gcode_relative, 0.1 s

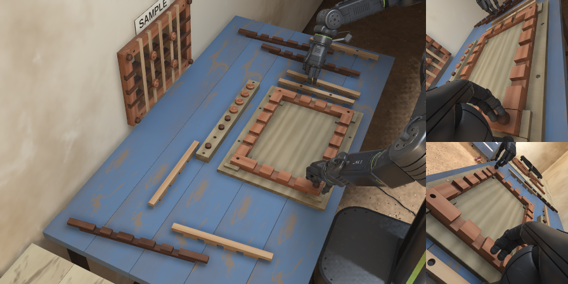R 426 -131 87, 0 0 -100, 3 100 0, 39, tips 12 14 105, 20 65 105, 5 65 105, -8 34 56, -18 33 50. L 268 315 68, 1 -1 -100, -69 72 -1, 27, tips 13 -19 104, 20 -58 105, 5 -59 105, -9 -34 52, -18 -33 47. Base. Camera 173 1231 1102, 30 -64 -71, -90 -44 1

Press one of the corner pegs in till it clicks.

T1 G91 G1 X0.0 Y-0.4 Z0.0 A0.0 B0.0 C0.0 S38.8
T2 G91 G1 X-0.5 Y-0.6 Z-2.0 A0.2 B0.1 C-0.1 S28.3
